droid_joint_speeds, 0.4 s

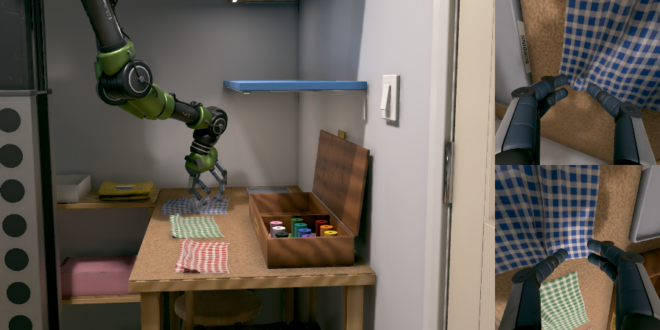R joints -46 18 57 17 -91 44, 405 115 43, 28 0 -96, 96 0 28, 29, tips 0 -23 145, 12 23 147, -12 23 146. L joints 13 -2 82 -5 -103 -14, 420 303 44, 28 0 -96, -96 0 -28, 28, tips 0 23 145, 12 -22 147, -12 -22 147. Torso joints 792. Base. Camera 364 -1769 410, 8 99 -14, 100 -8 -1

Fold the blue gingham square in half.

[-0.02, 0.00, -0.09, -0.18, 0.28, 0.02, 0.89, 0.000, 0.015, 0.000, 0.000, -0.014, 0.000, 0.000, -0.014, 0.000, -0.01, 0.02, -0.09, 0.06, 0.32, 0.01, 0.90, 0.000, -0.015, 0.000, 0.000, 0.013, 0.000, 0.000, 0.014, 0.000, 0.000, 0.000, 0.000, 0.000]
